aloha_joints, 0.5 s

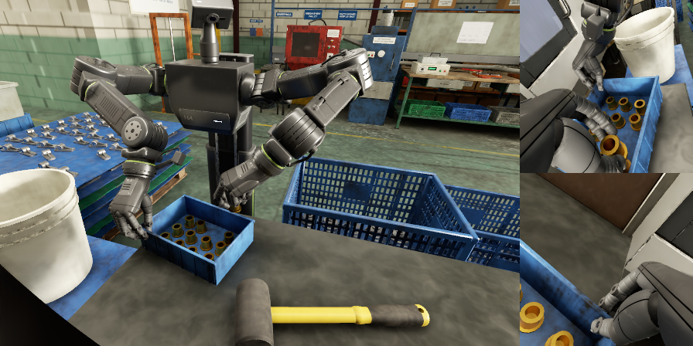R joints 102 -1 -113 71 -109 56 -89, 609 110 52, 1 18 -98, 100 -6 0, 0, tips 12 31 105, 17 44 106, 3 44 104, -11 40 102, -23 41 92. L joints -52 122 39 91 151 -53 -49, 512 270 104, -19 -18 -97, -56 82 -4, 21, tips 12 -21 104, 20 -55 105, 6 -56 105, -9 -34 48, -18 -34 44. Torso joints 719. Camera 940 447 424, -84 -24 -48, -29 96 3
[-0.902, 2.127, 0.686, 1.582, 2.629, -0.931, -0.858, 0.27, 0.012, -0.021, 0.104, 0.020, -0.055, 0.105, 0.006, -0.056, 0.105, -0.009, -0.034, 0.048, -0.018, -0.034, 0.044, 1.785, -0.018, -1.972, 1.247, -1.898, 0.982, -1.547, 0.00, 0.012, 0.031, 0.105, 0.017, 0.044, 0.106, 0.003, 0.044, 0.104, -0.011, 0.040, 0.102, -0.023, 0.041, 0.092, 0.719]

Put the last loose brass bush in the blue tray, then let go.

[-1.103, 2.258, 0.731, 1.564, 2.681, -0.776, -0.972, 0.08, 0.014, -0.032, 0.102, 0.019, -0.051, 0.104, 0.005, -0.050, 0.103, -0.008, -0.034, 0.048, -0.017, -0.033, 0.044, 1.787, -0.019, -1.971, 1.248, -1.897, 0.985, -1.547, 0.00, 0.012, 0.044, 0.101, 0.017, 0.037, 0.103, 0.003, 0.043, 0.104, -0.010, 0.036, 0.100, -0.023, 0.040, 0.092, 0.718]
